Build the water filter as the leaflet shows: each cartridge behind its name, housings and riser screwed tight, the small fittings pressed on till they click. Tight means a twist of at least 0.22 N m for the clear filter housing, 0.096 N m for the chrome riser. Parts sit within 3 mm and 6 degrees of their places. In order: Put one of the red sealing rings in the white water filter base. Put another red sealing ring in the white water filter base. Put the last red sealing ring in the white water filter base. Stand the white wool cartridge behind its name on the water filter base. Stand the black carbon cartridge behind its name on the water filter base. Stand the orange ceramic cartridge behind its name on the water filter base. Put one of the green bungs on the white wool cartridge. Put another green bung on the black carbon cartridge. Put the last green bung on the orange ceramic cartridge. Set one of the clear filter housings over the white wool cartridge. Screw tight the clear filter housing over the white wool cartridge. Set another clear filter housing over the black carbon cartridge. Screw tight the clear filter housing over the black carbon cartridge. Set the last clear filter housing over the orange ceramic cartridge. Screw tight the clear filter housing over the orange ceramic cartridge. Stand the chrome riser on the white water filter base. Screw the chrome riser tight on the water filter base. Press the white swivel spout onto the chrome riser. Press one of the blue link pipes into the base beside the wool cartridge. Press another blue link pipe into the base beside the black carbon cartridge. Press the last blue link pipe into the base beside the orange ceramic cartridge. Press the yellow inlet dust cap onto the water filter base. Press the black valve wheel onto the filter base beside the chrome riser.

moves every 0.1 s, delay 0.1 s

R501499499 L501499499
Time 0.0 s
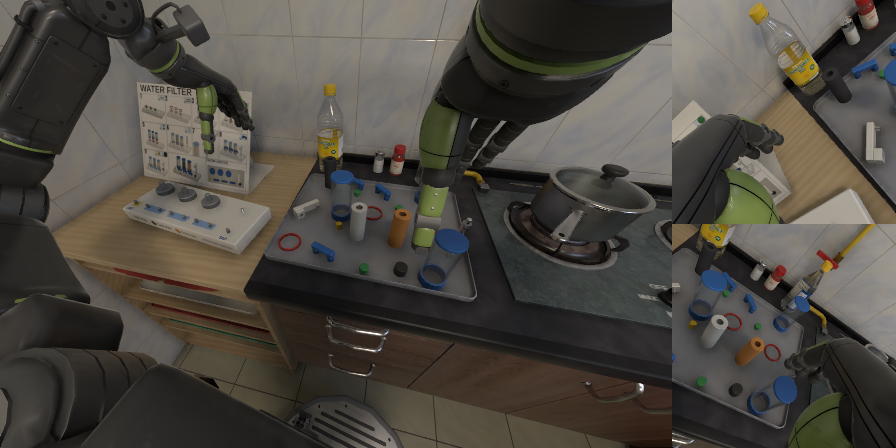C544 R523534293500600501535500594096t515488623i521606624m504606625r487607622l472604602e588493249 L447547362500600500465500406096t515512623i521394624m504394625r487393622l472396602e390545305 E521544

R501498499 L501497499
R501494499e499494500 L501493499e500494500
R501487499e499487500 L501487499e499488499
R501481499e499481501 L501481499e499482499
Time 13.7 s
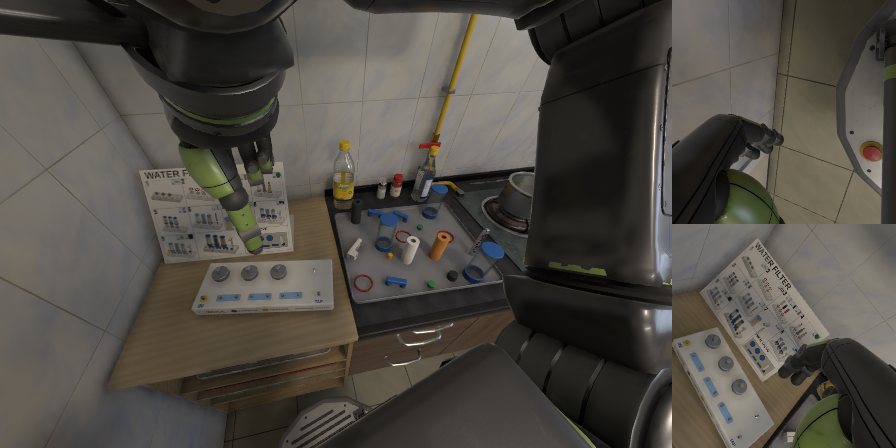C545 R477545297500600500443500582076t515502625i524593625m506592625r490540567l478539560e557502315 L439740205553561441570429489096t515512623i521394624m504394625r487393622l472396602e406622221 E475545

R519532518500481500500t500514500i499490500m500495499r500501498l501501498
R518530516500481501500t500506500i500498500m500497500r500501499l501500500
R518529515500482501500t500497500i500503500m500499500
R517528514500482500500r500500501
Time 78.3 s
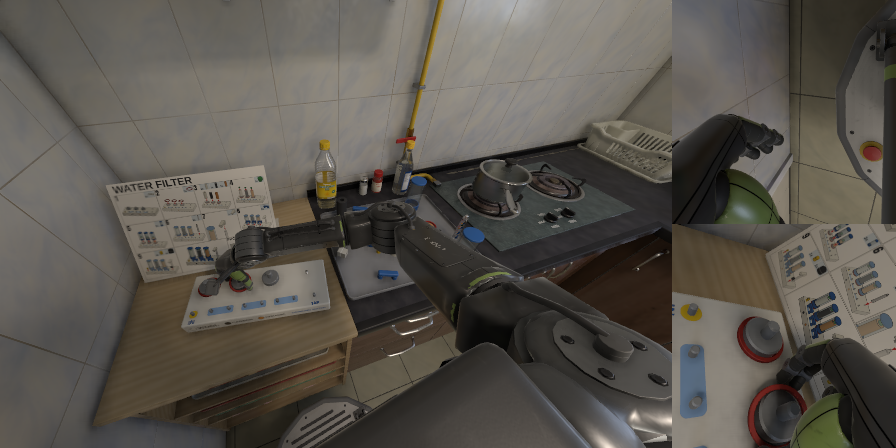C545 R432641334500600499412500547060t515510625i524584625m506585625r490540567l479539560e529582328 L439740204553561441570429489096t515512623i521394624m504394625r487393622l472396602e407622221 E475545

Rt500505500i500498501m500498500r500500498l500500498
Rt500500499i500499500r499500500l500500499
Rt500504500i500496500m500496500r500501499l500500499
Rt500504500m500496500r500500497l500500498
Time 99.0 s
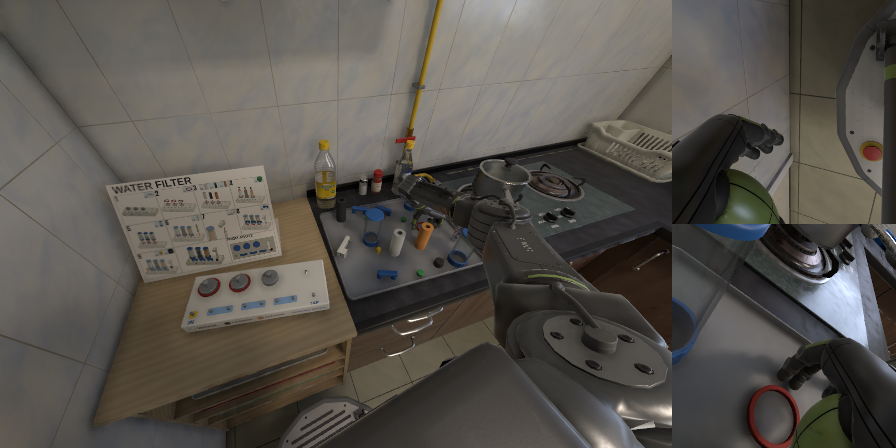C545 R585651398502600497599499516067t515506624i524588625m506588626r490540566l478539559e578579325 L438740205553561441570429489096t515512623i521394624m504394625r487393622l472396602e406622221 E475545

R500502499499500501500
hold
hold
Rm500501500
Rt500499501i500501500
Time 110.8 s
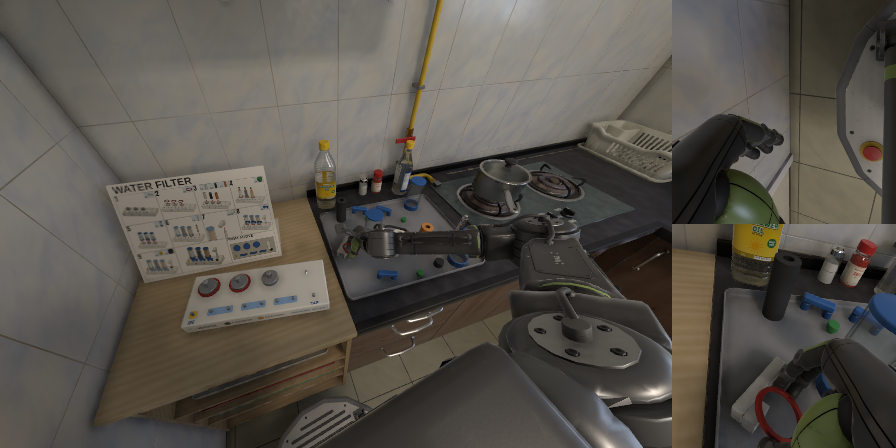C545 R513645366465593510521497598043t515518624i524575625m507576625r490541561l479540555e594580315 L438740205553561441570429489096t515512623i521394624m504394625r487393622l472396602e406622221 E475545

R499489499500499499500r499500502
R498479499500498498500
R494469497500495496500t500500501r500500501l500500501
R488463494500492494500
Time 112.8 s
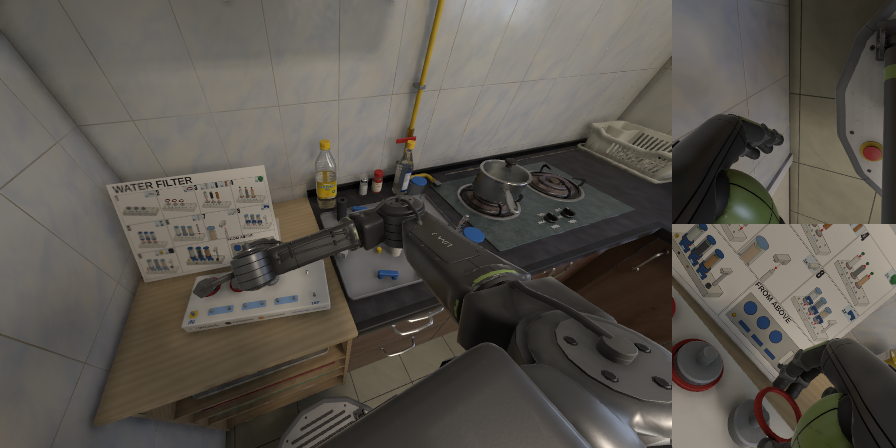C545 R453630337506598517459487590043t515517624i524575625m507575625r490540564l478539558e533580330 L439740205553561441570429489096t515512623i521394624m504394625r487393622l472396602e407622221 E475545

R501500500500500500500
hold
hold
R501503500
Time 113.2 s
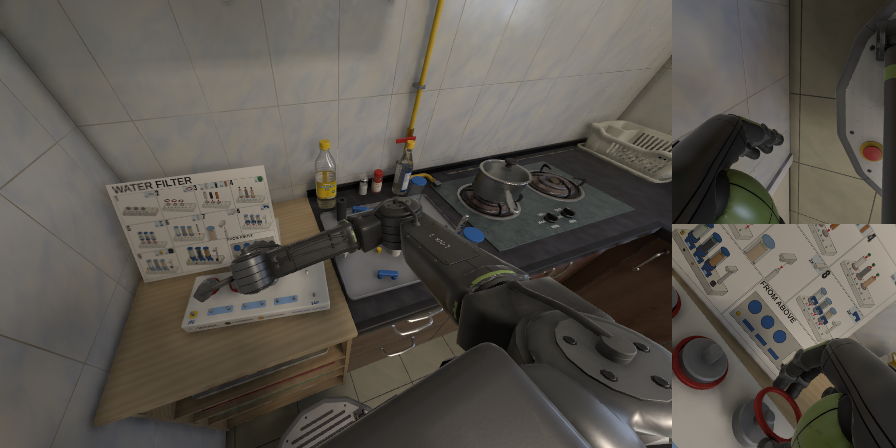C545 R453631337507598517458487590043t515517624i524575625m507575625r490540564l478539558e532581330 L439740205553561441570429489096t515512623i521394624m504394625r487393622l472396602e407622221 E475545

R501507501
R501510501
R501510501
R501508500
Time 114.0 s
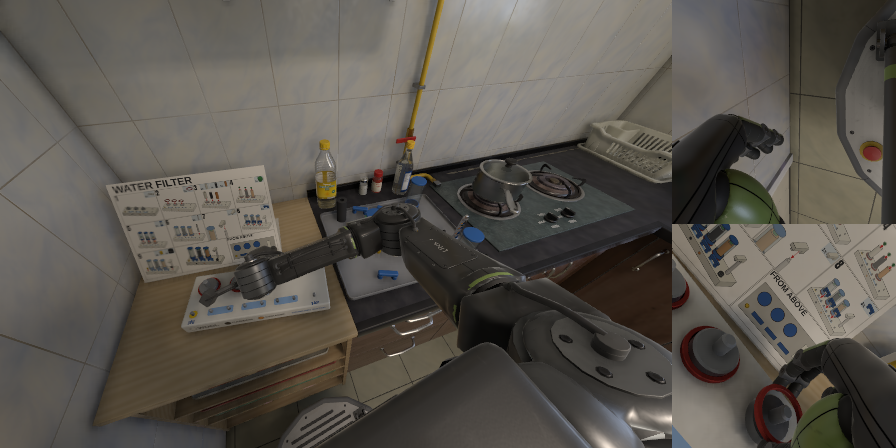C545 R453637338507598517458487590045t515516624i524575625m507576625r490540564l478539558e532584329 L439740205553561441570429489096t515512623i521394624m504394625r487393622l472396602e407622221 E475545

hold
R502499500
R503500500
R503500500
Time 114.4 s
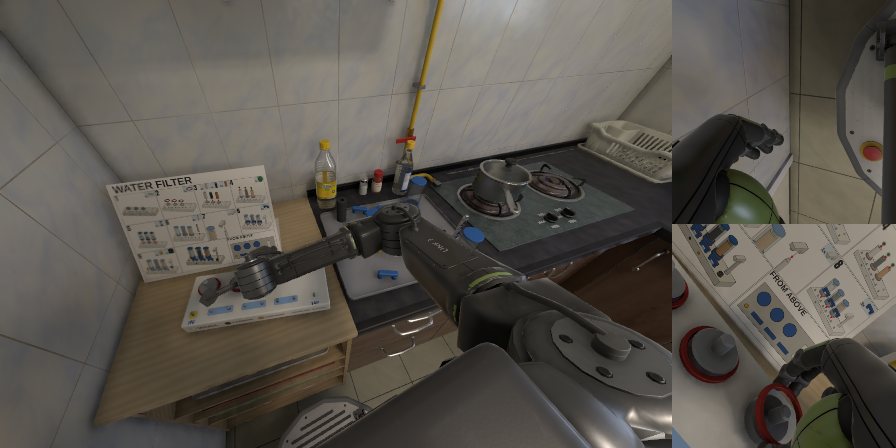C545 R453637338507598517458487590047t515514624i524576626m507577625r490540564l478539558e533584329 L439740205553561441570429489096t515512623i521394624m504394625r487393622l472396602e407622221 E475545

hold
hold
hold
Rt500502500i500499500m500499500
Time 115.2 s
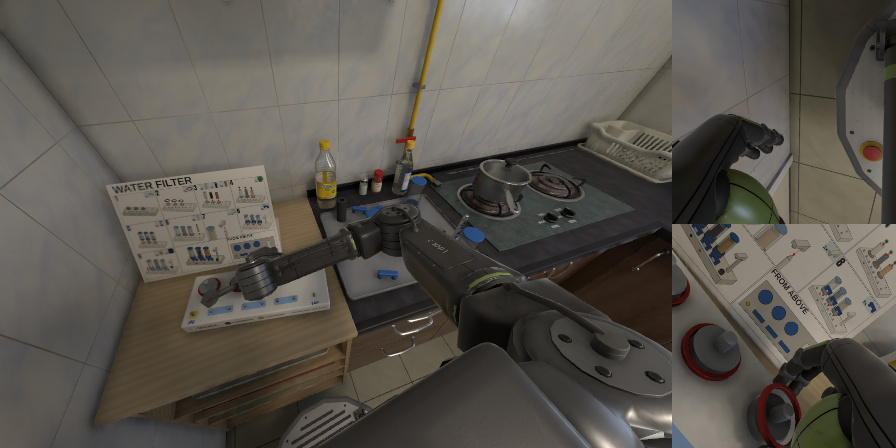C545 R453639338507598517458487590054t514510624i525579626m506580626r490540564l478539558e533584328 L439740205553561441570429489096t515512623i521394624m504394625r487393622l472396602e407622221 E475545

R501500500t501495500r500500501l500500501
Rt501499500i499504500
Rr500500501l501500501
Rt500502500i500499500r500500501l501500501
R501499499499502501500t500496500i500504500m500505500
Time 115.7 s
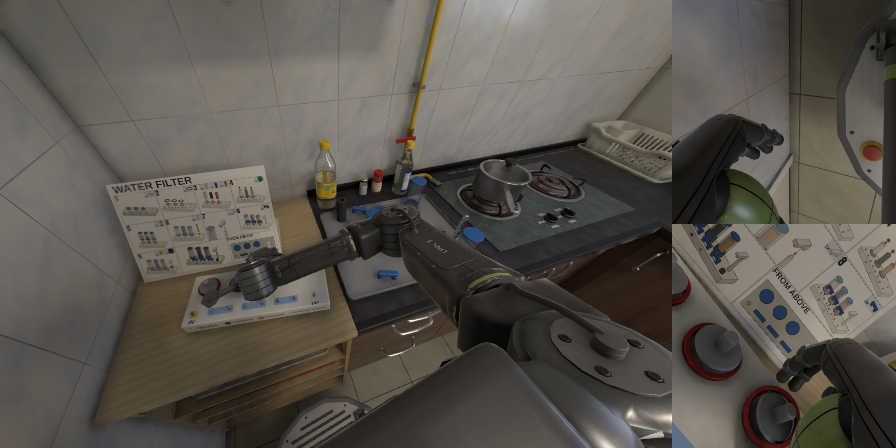C545 R453639338507598517458487590064t515507624i524586626m506586626r490540565l479539559e533585328 L439740205553561441570429489096t515512623i521394624m504394625r487393622l472396602e407622221 E475545

R501499500498506501500
R501499500497511502500m500503499
R501499500496514502500t500499500e491503496
R501499500496515502500
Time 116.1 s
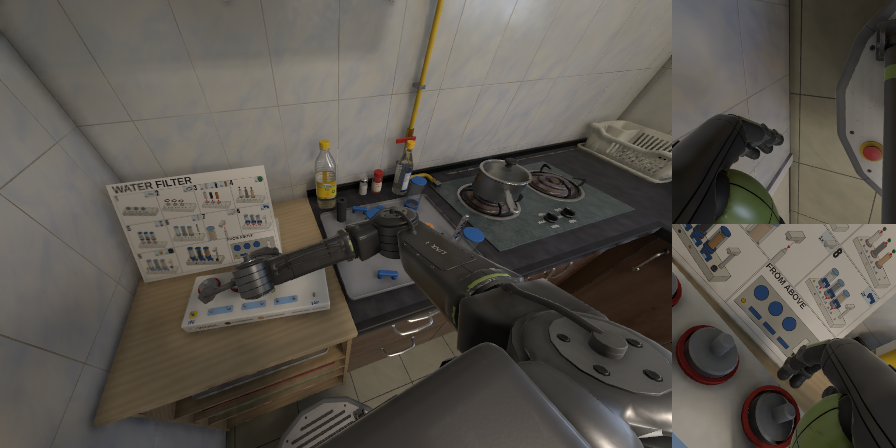C545 R453639338506599513469490595072t515503624i524590626m506590625r490540566l479539560e530586327 L439740205553561441570429489096t515512623i521394624m504394625r487393622l472396602e407621221 E475545

R501499500496516503500
R502499500496516504500
R502499500496516504500
R502499500497516503500
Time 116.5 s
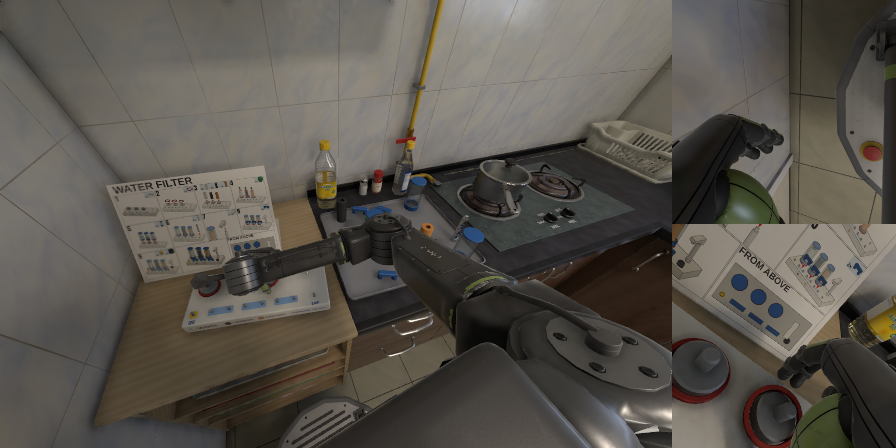C545 R453639338504600505493495600072t515503624i524590626m506590625r490540566l479539560e527589325 L439740204553561441570429489096t515512623i521394624m504394625r487393622l472396602e407622221 E475545

R501499500497514503500e492503496
R501501500498511503500
R502502500499508502500
R502502499499504501500
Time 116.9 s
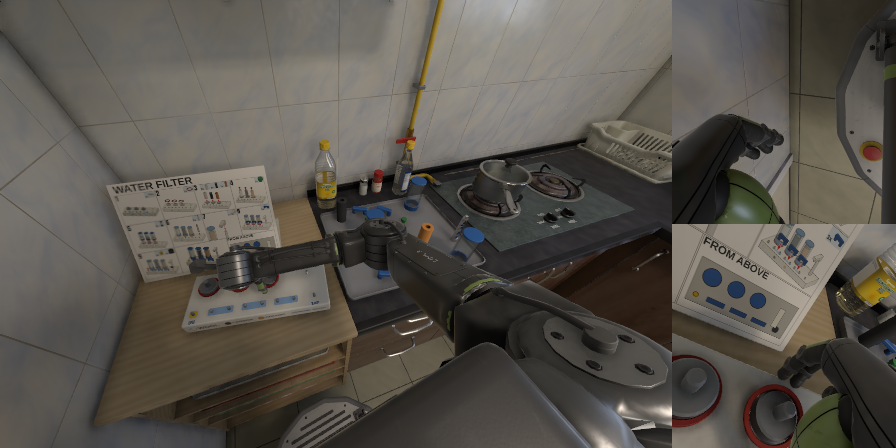C545 R453640338501600501511499599072t515503624i524590626m506590625r490540566l479539560e525590324 L439740205553561441570429489096t515512623i521394624m504394625r487393622l472396602e407622221 E475545

hold
hold
Rt500505500i500497500m500495500
hold
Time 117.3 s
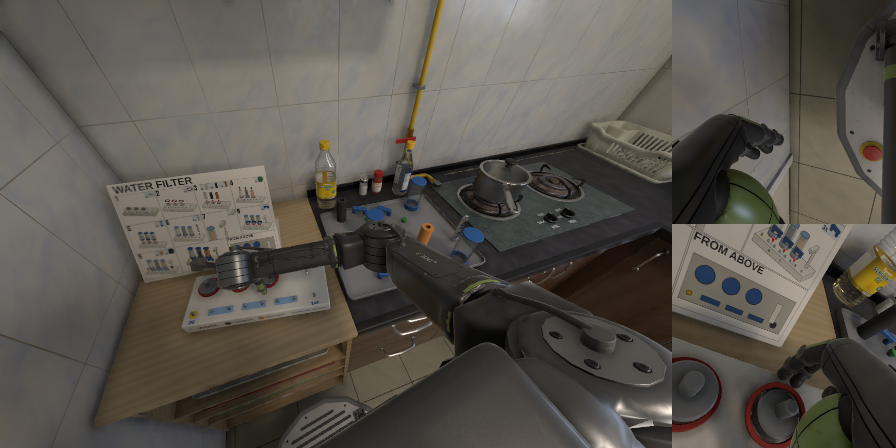C545 R453641338500600500514500599072t515504624i524590626m506590625r490540566l479539560e525591323 L439740205553561441570429489096t515512623i521394624m504394625r487393622l472396602e407622221 E475545

Rt500505500i500497500m500495500
Rt500505500i500497500m500495500
Ri500497500
Ri500496500
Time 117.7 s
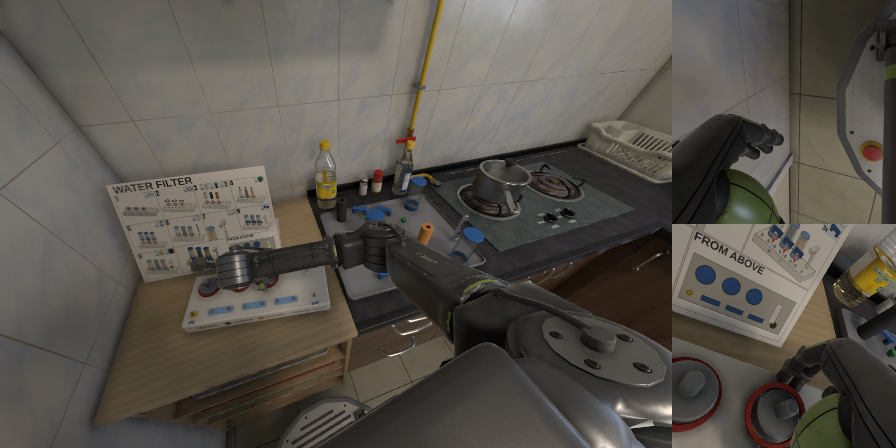C545 R453640338500600500514500599059t515510624i523585626m506583625r490540566l479539560e525591323 L439740205553561441570429489096t515512623i521394624m504394625r487393622l472396602e407622221 E475545

Ri500501500
Rt500505500i500499500m500497500r500500499l500500499
Rt500499500i500501500m500500501r500499500l501500500
Rt500504500i500497500m500499500r500500499l500500499
Rt500498500m500502500r500500501l500500501
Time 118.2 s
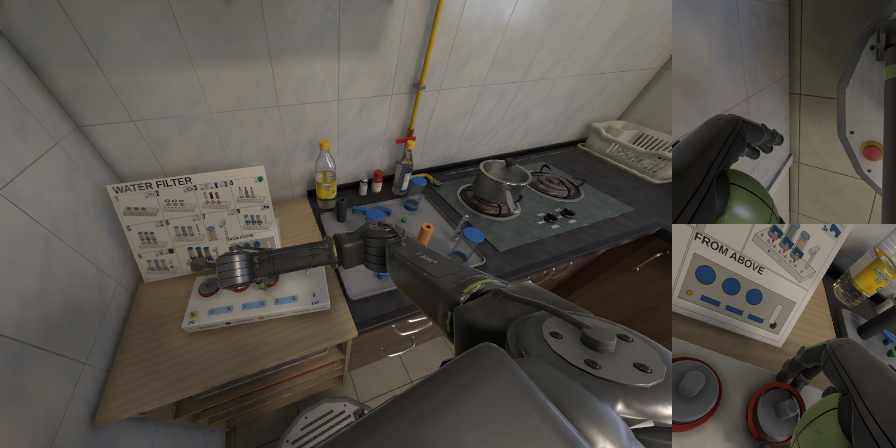C545 R453640338500600500514500599054t515513624i523584626m506581626r490540566l479539559e525591323 L439740205553561441570429489096t515512623i521394624m504394625r487393622l472396602e407622221 E475545

Rt500499500m500501500
hold
Rt500494500i500505500m500505500
hold
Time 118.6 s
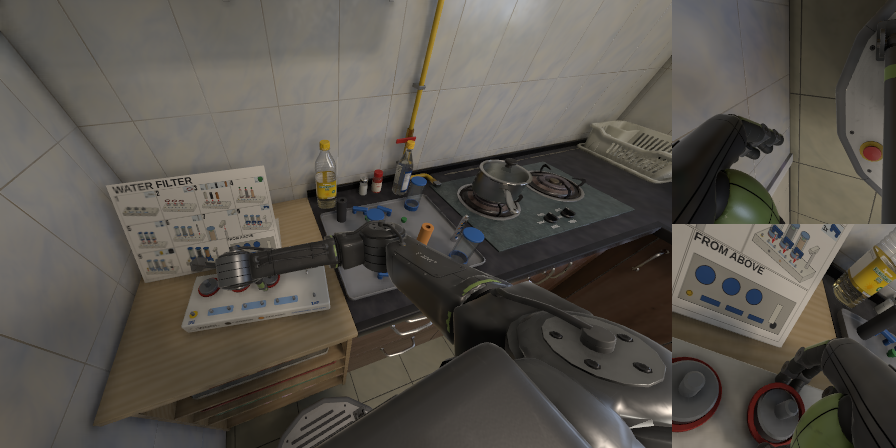C545 R453640338500600500514500599055t515512624i523582626m506582625r490540566l479539560e525591323 L439740205553561441570429489096t515512623i521394624m504394625r487393622l472396602e407622221 E475545

Rt500496500
hold
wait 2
R501494499
R501488499
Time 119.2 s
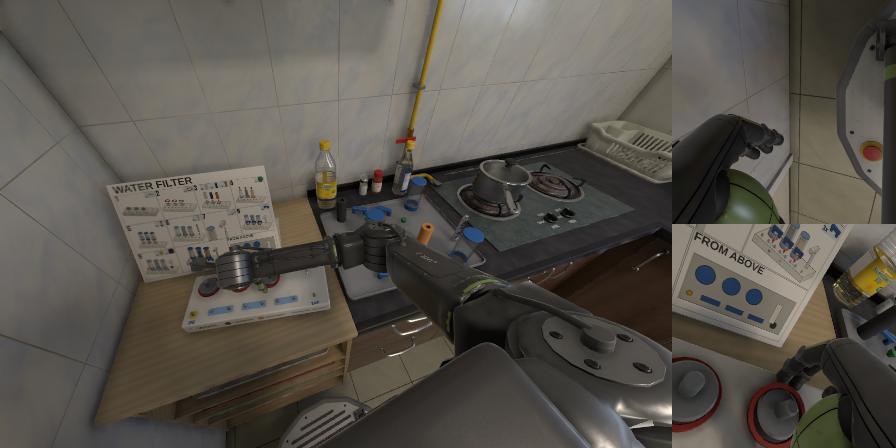C545 R453640338500600500514500599064t515507624i524586626m506586625r490540566l479539560e525591323 L439740205553561441570429489096t515512623i521394624m504394625r487393622l472396602e407622221 E475545

R501486500
R501488500
R501493499
R501497499500501500500
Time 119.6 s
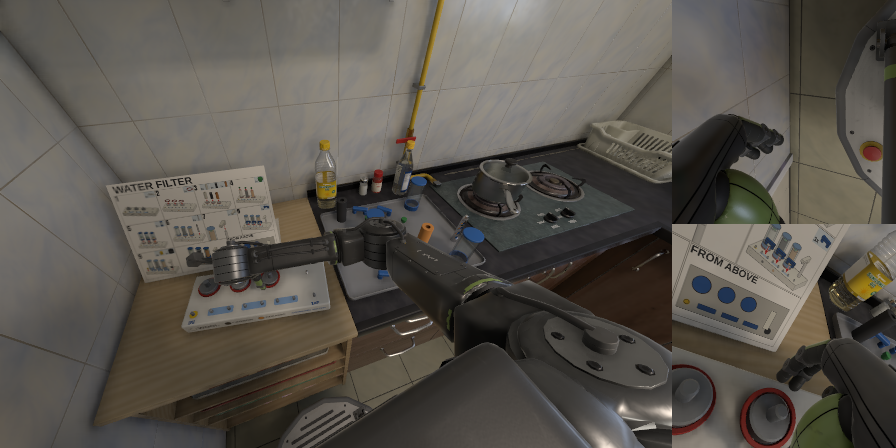C545 R453636338500600500514500599064t515507624i524586626m506586625r490540566l479539560e525589324 L439740205553561441570429489096t515512623i521394624m504394625r487393622l472396602e407622221 E475545

hold
hold
Rt500505500i500495500m500495500
Ri500490500
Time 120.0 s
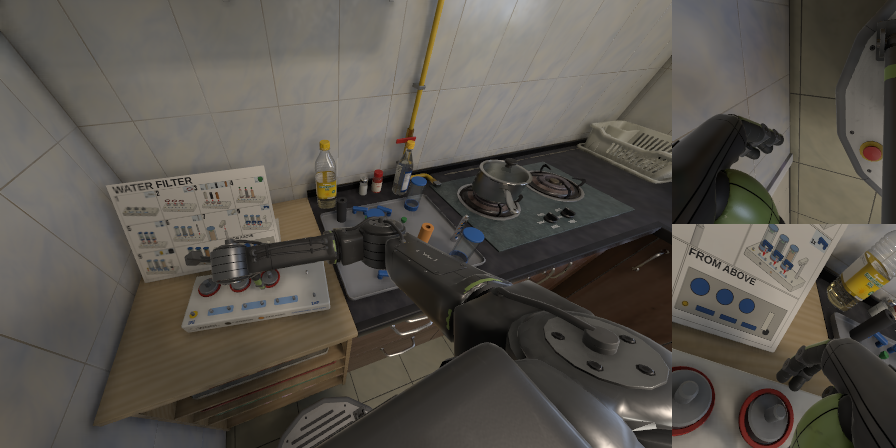C545 R453635338500600500515500599064t515508624i524586626m506586625r490540566l479539560e524589324 L439740205553561441570429489096t515512623i521394624m504394625r487393622l472396602e407622221 E475545

Rt500505500m500495500
Rt500504500m500495500
Rt500504500m500495500
Rt500504500
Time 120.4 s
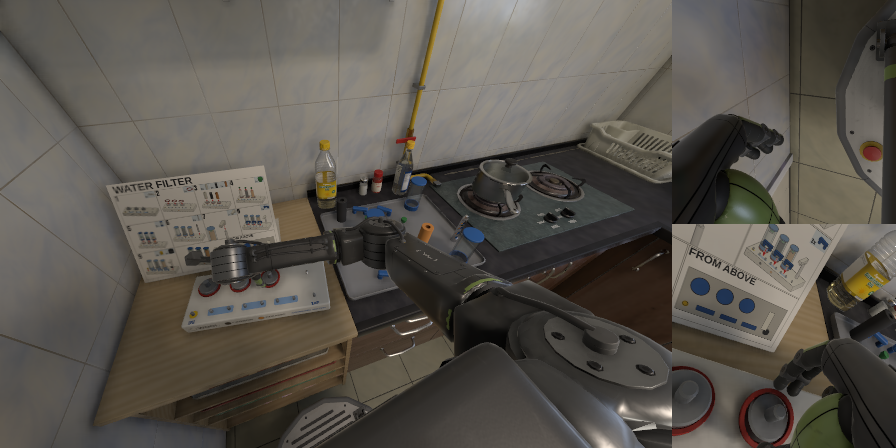C545 R453635338500600500515500599049t515514624i524577626m506579625r490540566l479539560e524589324 L439740205553561441570429489096t515512623i521394624m504394625r487393622l472396602e407622221 E475545

Ri500498500r500500499l500500499
Rt500505499i500497499m500498499r500500497l500500497
Rt500501500i500500499m500500499r500500499l501500500
R501501500m500501500r500500501
R501503500m500501501l500500501
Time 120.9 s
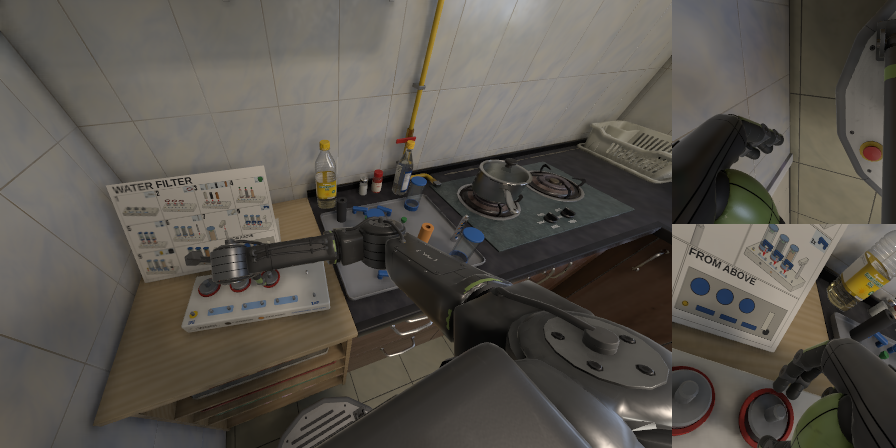C545 R453635338500600500515500599041t515519624i523574625m506575625r490540564l479539558e524589324 L439740205553561441570429489096t515512623i521394624m504394625r487393622l472396602e407622221 E475545

R502504499
R502504499500499500500i500500501
R501504499
R501505499
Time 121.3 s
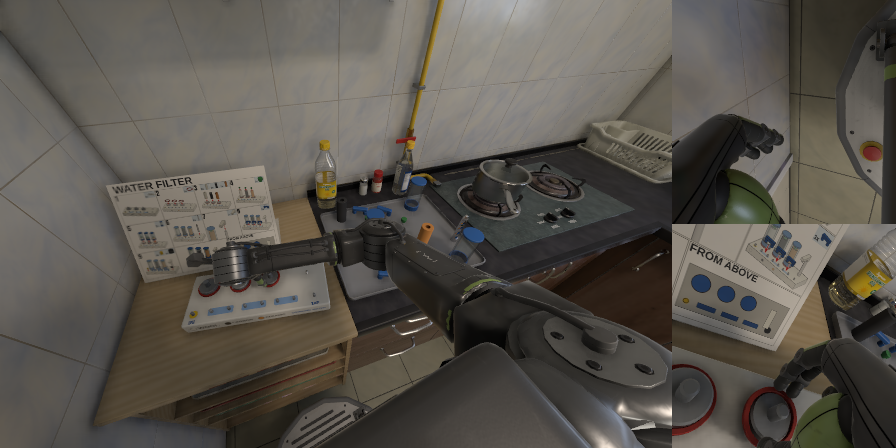C545 R453637338500600500515500599045t515517624i524576625m506578626r490540566l478539559e525590324 L439740205553561441570429489096t515512623i521394624m504394625r487393622l472396602e407622221 E475545

R501499499m500498500
hold
R501499499
Rm500497500
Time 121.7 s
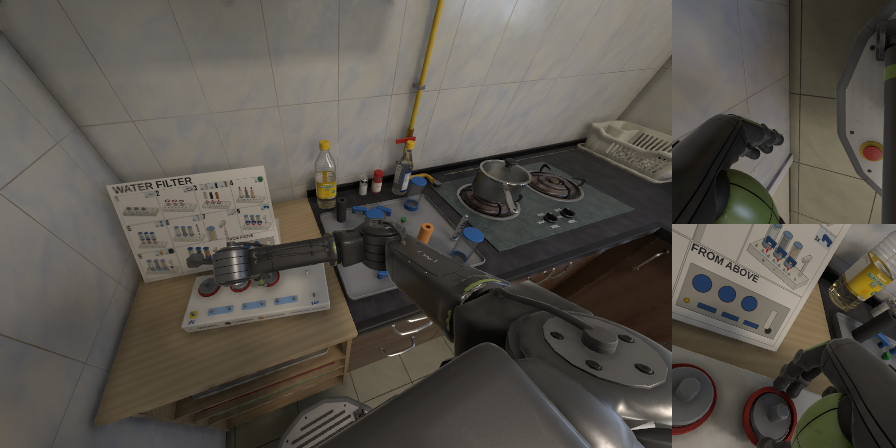C545 R453637338500600500514500599045t515517624i524576626m506578626r490540566l478539559e525590324 L439740205553561441570429489096t515512623i521394624m504394625r487393622l472396602e407622221 E475545

Ri500501499m500497499
hold
R501499499t500494500i500506500m500503499
R501496499t500490500i500510501m501509500
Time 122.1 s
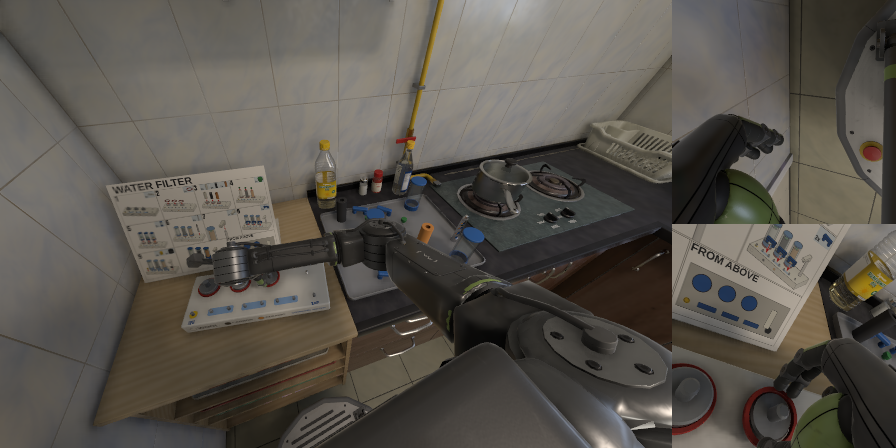C545 R453637338500600500514500599045t515517624i524577625m506578625r490540566l478539559e525590324 L439740204553561441570429489096t515512623i521394624m504394625r487393622l472396602e407622221 E475545

R501492499i500508500m501510500
Rm500506500
Rm499501500
hold
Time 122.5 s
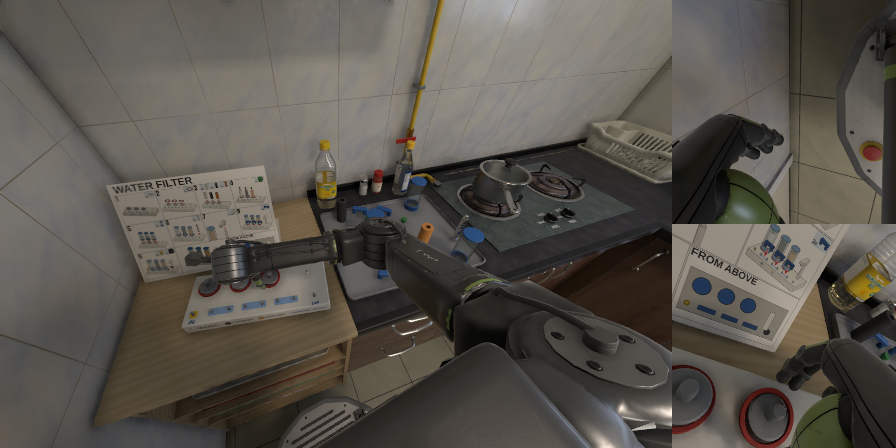C545 R453635338500600500514500599064t515508624i524586625m506587625r490540566l478539559e525589324 L439740205553561441570429489096t515512623i521394624m504394625r487393622l472396602e407622221 E475545

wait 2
R501500500
R501502500501500500500
R501504500
R501504500
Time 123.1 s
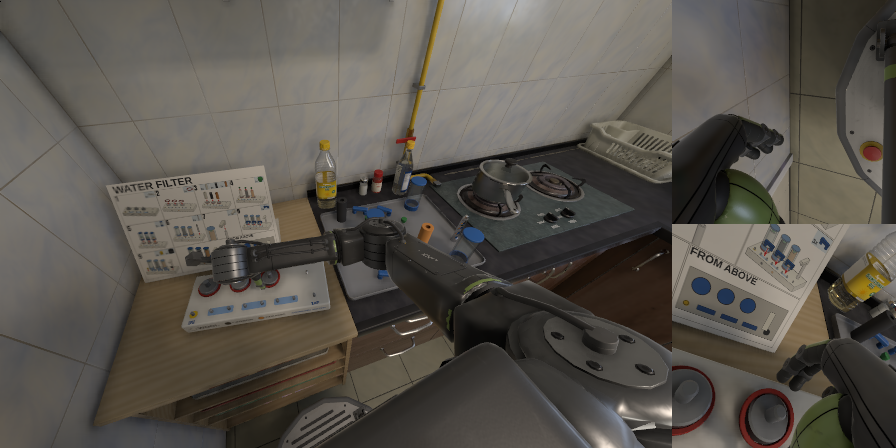C545 R453636338500600501514499599064t515507624i524586625m506586625r490540566l478539559e524590324 L439740205553561441570429489096t515512623i521394624m504394625r487393622l472396602e407622221 E475545

R501504499
R501504499
R502504500
R502504500
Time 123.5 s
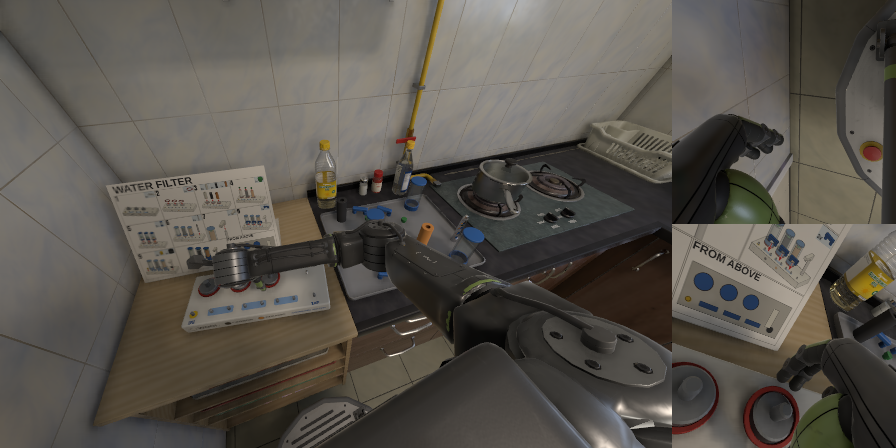C545 R453638338500600501514499599064t515507624i524586625m506586625r490540566l478539559e524591323 L439740205553561441570429489096t515512623i521394624m504394625r487393622l472396602e407622221 E475545

R501504500
R501504499
R501504499
R501504500
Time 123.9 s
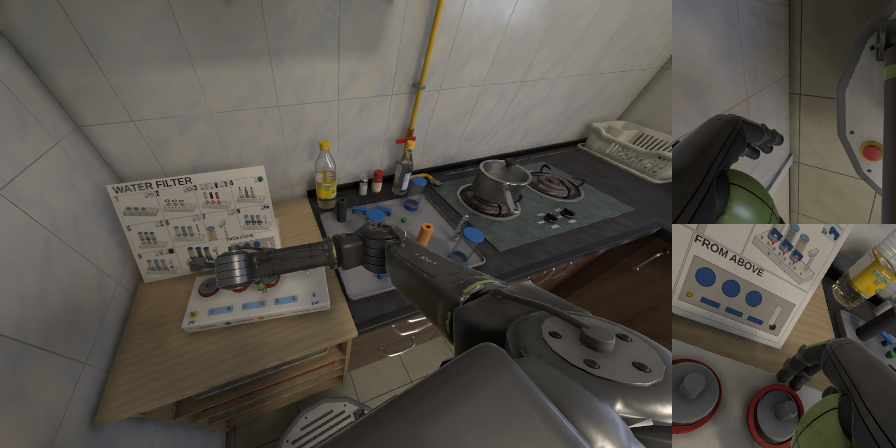C545 R453640338500600501514499599064t515507624i524586625m506586625r490540566l478539559e525592323 L439740205553561441570429489096t515512623i521394624m504394625r487393622l472396602e407622221 E475545

hold
hold
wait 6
R502499500
R502499501
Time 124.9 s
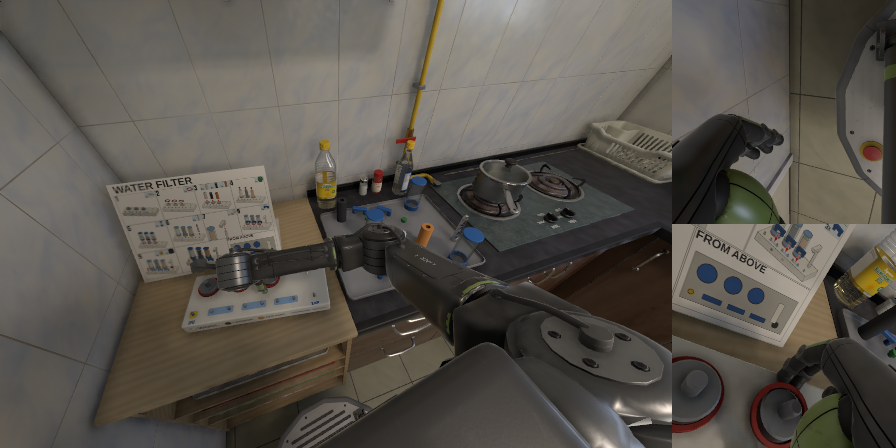C545 R453641338500600501514499599064t515507624i524586625m506586625r490540566l478539559e525592323 L439740205553561441570429489096t515512623i521394624m504394625r487393622l472396602e407622221 E475545

R502499502
R502499503
R502499503
R502498502
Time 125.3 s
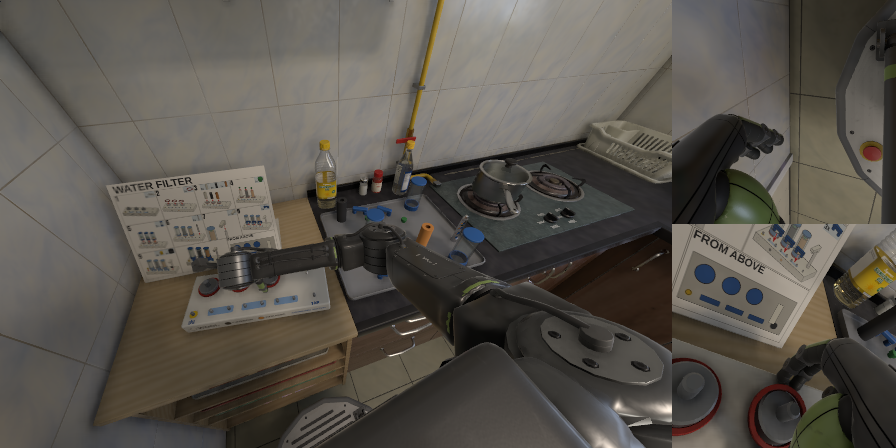C545 R453641339500600501514499599064t515507624i524586625m506586625r490540566l478539559e525592323 L439740205553561441570429489096t515512623i521394624m504394625r487393622l472396602e407622221 E475545

R502498502
hold
hold
hold
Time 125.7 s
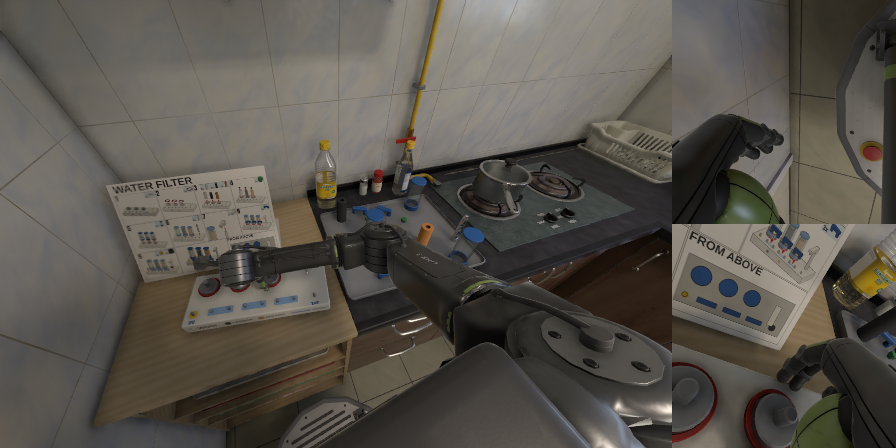C545 R453641340500600501514499599065t515507624i524586625m506586625r490540566l478539559e525592323 L439740205553561441570429489096t515512623i521394624m504394625r487393622l472396602e407622221 E475545

R503489500t500496500i500504500m500504500
R507479501t500495500
R518474505t500497500
R531474509500501500500
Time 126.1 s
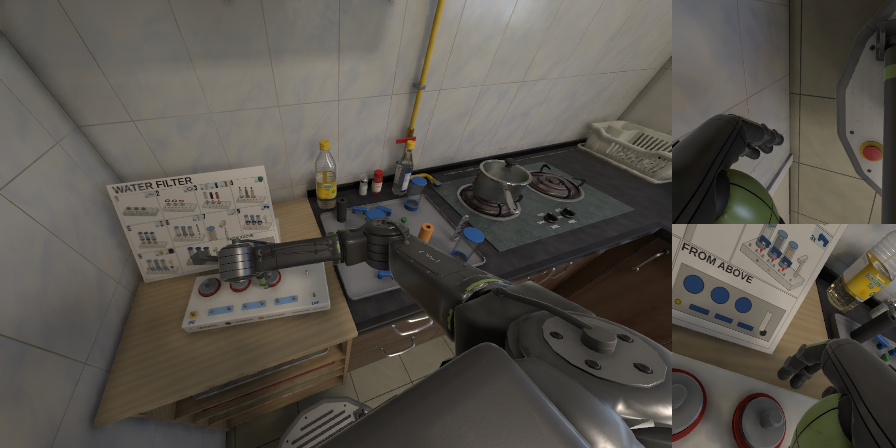C545 R457634341500600501514499599072t515503624i524590625m506590625r490540566l478539559e529589325 L439740205553561441570429489096t515512623i521394624m504394625r487393622l472396602e407622221 E475545

R542476513
R548478515499501500500e545488512
R551480515499501500500e548486510
R551481516e550486506
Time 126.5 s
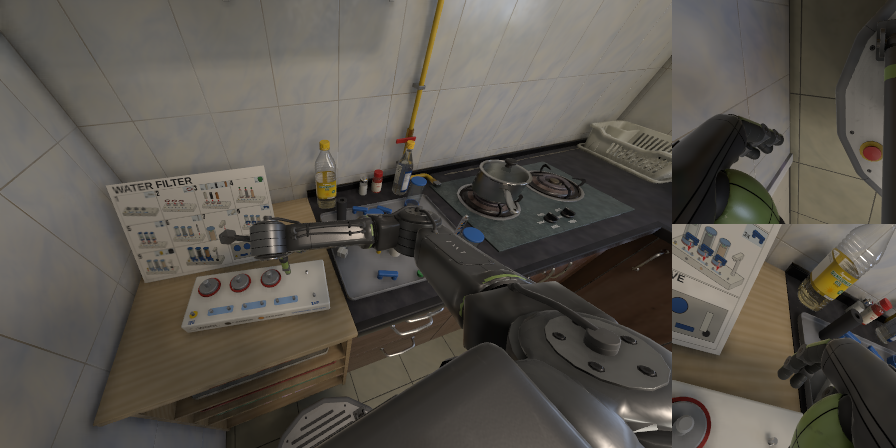C545 R473626346500600501515499599072t515503624i524590625m506590625r490540566l478539559e542586329 L439740204553561441570429489096t515512623i521394624m504394625r487393622l472396602e407622221 E475545

R551482516499501500500
R551482516499502500500
R552482515
R552482515
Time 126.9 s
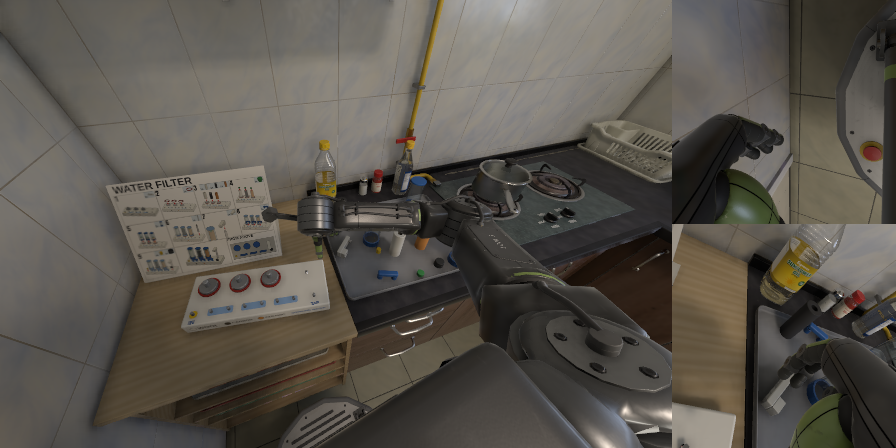C545 R498617353500600501517499598072t515503624i524590625m506590625r490540566l478539559e569579329 L439740204553561441570429489096t515512623i521394624m504394625r487393622l472396602e407622221 E475545

R551482516500501500500e550481487
R551482516499502500500e547479484
R551481516e544479481
R551483515500501500500e542481477
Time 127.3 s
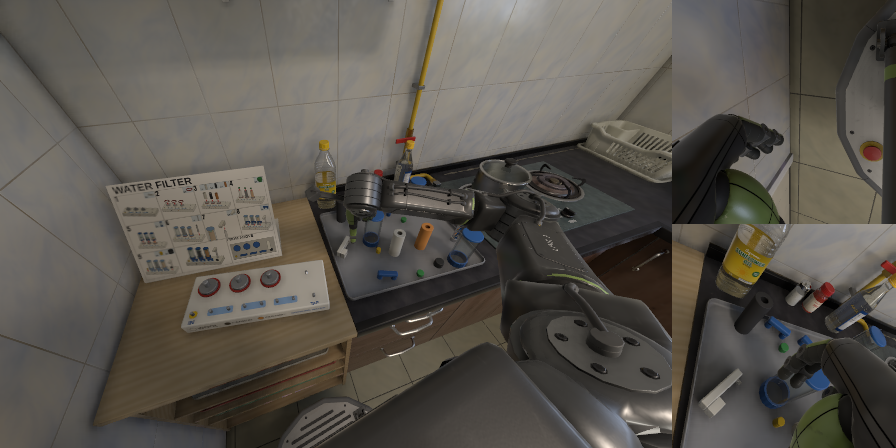C545 R520610360500600500519500598072t515503624i524590625m506590625r490540566l478539559e589571321 L438740204553561441570429489096t515512623i521394624m504394625r487393622l472396602e406622221 E475545

R552486515500502500500e540482474
R551490515e537482472
R546502514500501500500
R540515512500501500500
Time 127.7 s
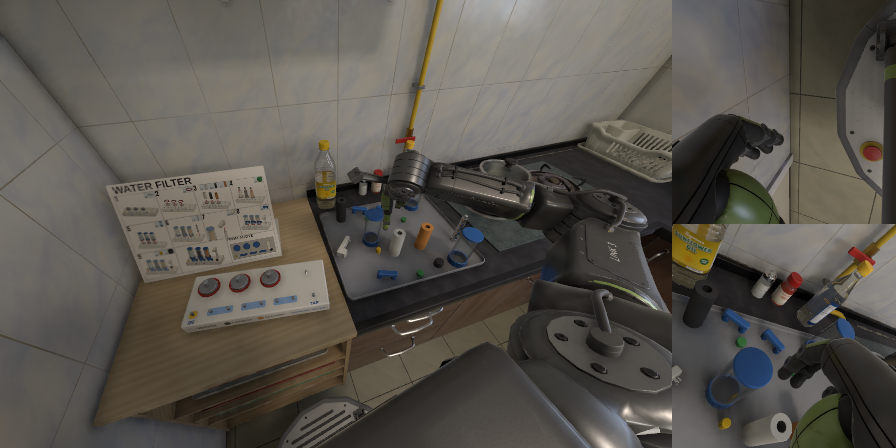C545 R541607367500600500520500598072t515503624i524590625m506590625r490540566l478539559e605564310 L438740205553561441570430489096t515512623i521394624m504394625r487393622l472396602e406622221 E475545

R529529508500502500500
R519537504
R510535501
R504527500
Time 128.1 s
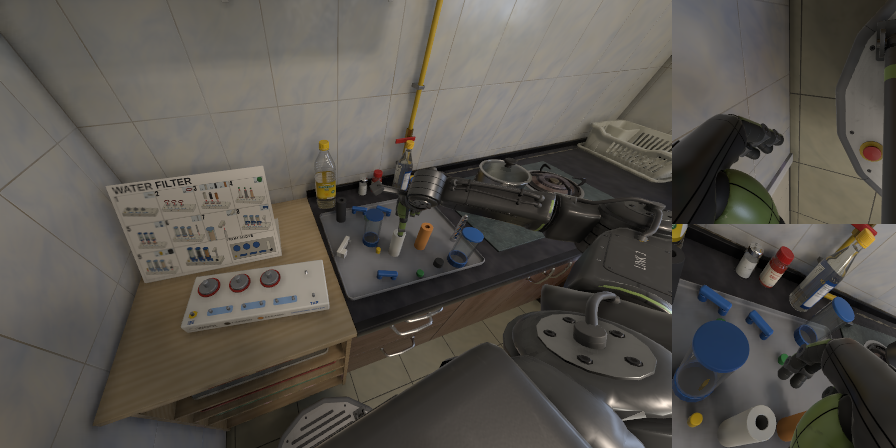C545 R550619369500600500522500598072t515503624i524590625m506590625r490540566l478539559e609564305 L438740205553561441570430489096t515512623i521394624m504394625r487393622l472396602e406622221 E475545

R500514499
R499504499
hold
hold
hold
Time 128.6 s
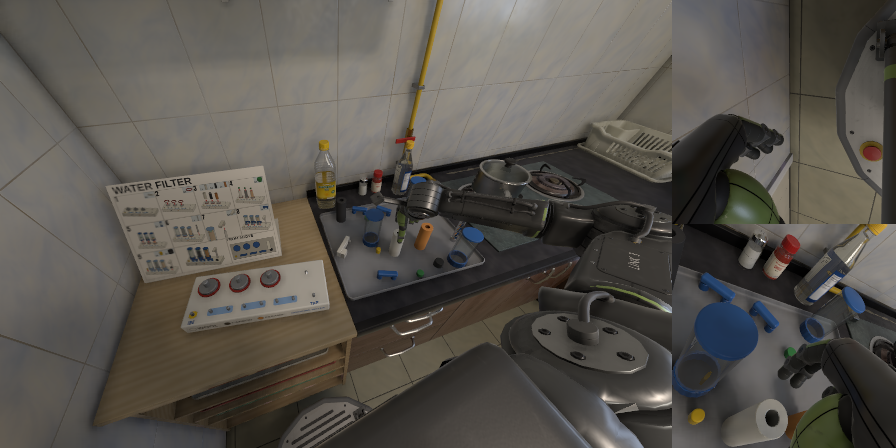C545 R551625370500600500522500598072t515503624i524590625m506590625r490540566l478539559e609565305 L438740205553561441570430489096t515512623i521394624m504394625r487393622l472396602e406622221 E475545

hold
R498498498
hold
hold
R499499499
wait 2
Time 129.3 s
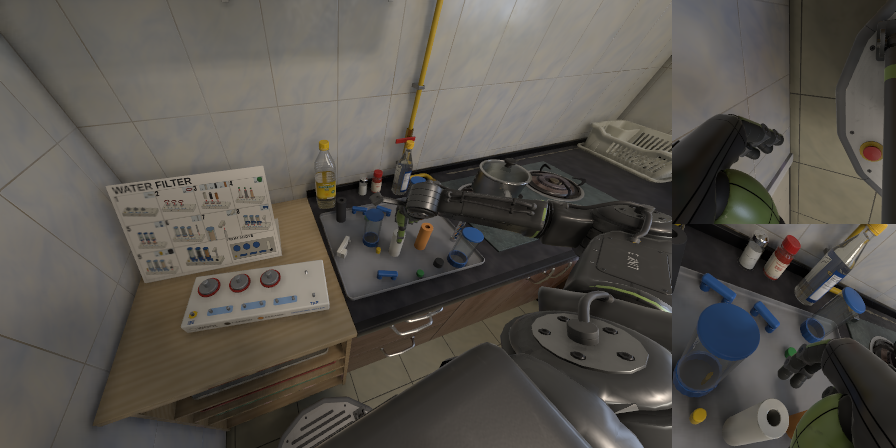C545 R550625369500600500522500598072t515503624i524590625m506590625r490540566l478539559e609565305 L438740205553561441570430489096t515512623i521394624m504394625r487393622l472396602e406622221 E475545

R500508498t500505500i500494500m500495500
R501517498
R501519498t500505500i500494500m500495500
R500515499t500504500i500496500m500495500
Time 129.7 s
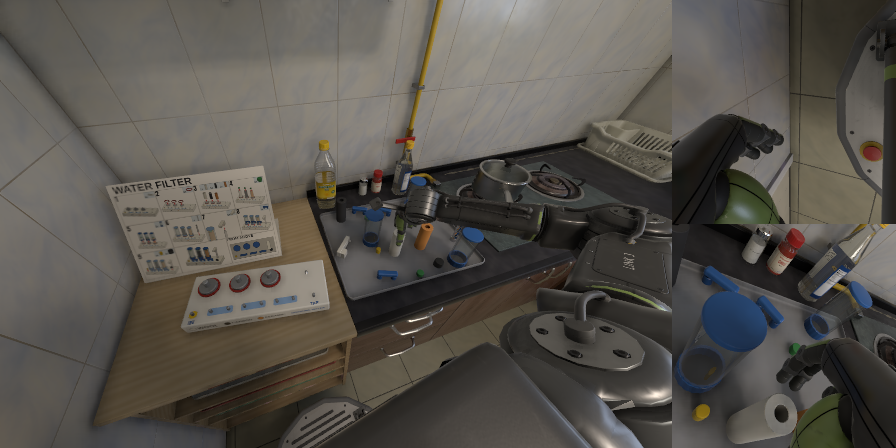C545 R550630369500600500522500598062t515508624i524584625m506585625r490540566l478539559e609567305 L438740205553561441570430489096t515512623i521394624m504394625r487393622l472396602e406622221 E475545

R500509499t500504500i500497500
Rt500500499i500499500m501500500
Rt500505500i500497500m500498500r500500499l501500499
Rt500502500i500499500m500499500r500500501l501500500
Rt500505500i500498500m500497500r500500499
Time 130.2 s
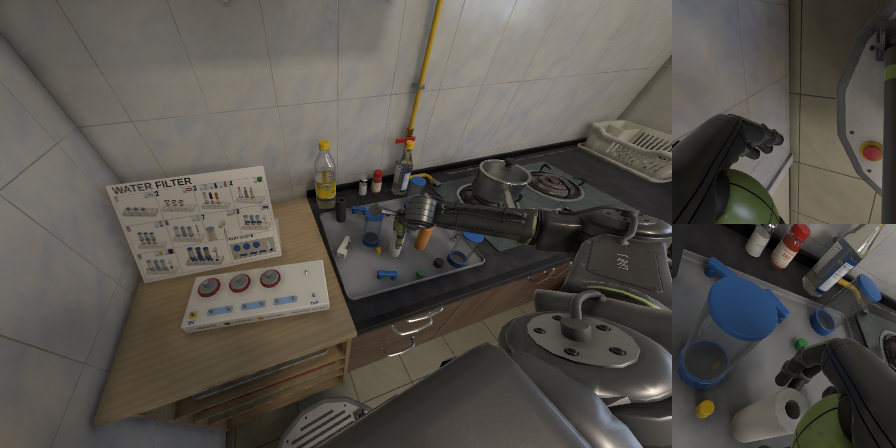C545 R550633369500600500522500598054t515512624i524580625m506582625r490540565l479539559e608568305 L438740205553561441570429489096t515512623i521394624m504394625r487393622l472396602e406622221 E475545

Rt500505500i500495500m500495500r500500501l500500501
Rm500495500
Rt500504500i500495500m500495500
Rt500504500i500495500m500495500
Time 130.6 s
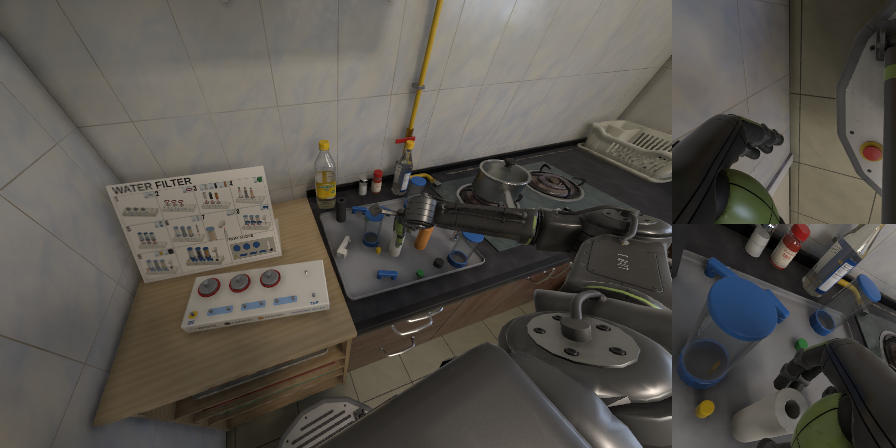C545 R550633369500600500522500598044t515517624i524575625m506576625r490540566l479539560e608568305 L438740205553561441570430489096t515512623i521394624m504394625r487393622l472396602e406622221 E475545

Ri500496500m500495500
Rt500504500i500496500m500495500
Rt500504500i500496500m500495500
Rt500504500i500496500m500495500
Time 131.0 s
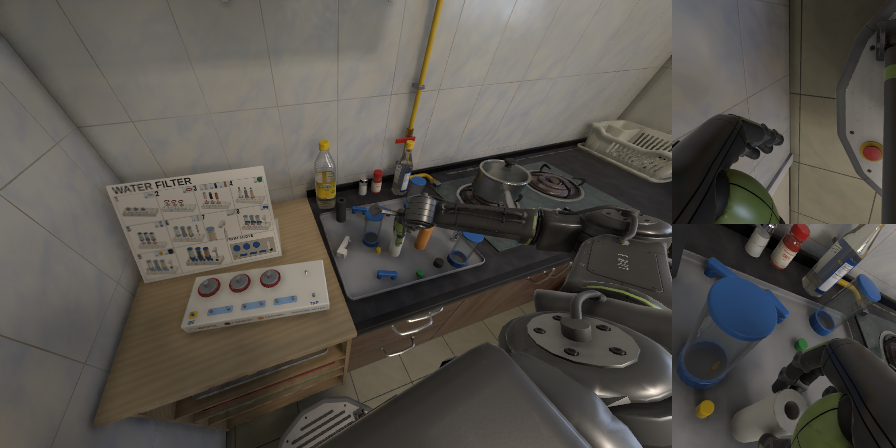C545 R551633369500600500522500598034t515522624i524570625m506570625r490540567l479539560e608568305 L438740205553561441570430489096t515512623i521394624m504394625r487393622l472396602e406622221 E475545

Rt500499500i500496500m501500500
Rt500501500i500499500m500499500
Rt500510498i500497499m500496498r500500498l500500499
Rt501518496i499495498m499492497r500500497l501500497
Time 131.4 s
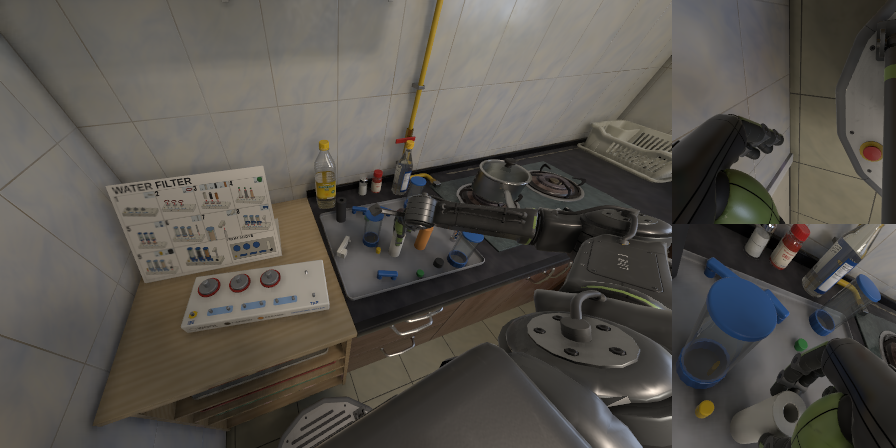C545 R551633369500600500522500598032t515521625i524568625m507569626r490540566l479539560e608568305 L438740205553561441570430489096t515512623i521394624m504394625r487393622l472396602e406622221 E475545

Rt501515497r500500497
R499496499i499494499m500492498r500500497l501500497
R499486499r500500497
R499473499500499500500t501514497r500500497l500500498
